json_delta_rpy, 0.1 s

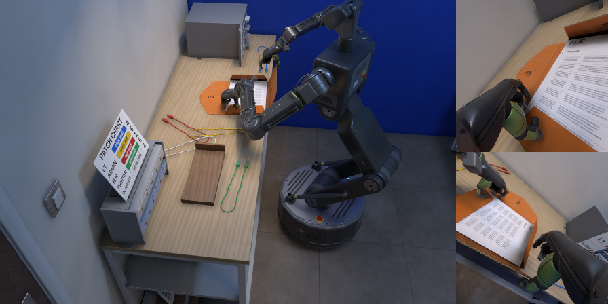R 459 -83 114, -1 1 -100, 87 50 0, 48, tips 13 4 123, 15 90 124, 6 44 74, -10 40 66, -22 39 59. L 516 207 14, 9 -3 -100, -100 2 -9, 28, tips 16 -17 106, 16 -76 108, 6 -44 74, -10 -41 66, -22 -39 60. Base. Camera -576 1599 1351, 45 -56 -69, -80 -60 -4

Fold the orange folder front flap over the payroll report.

{"right": {"position": {"x": 10.7, "y": 2.5, "z": -1.3}, "rotation": {"roll": -1.7, "pitch": 3.0, "yaw": -1.7}, "grip": 0.49, "thumb": {"thumb_x": 5.1, "thumb_y": -2.1, "thumb_z": 0.2}}, "left": {"grip": 0.30}}
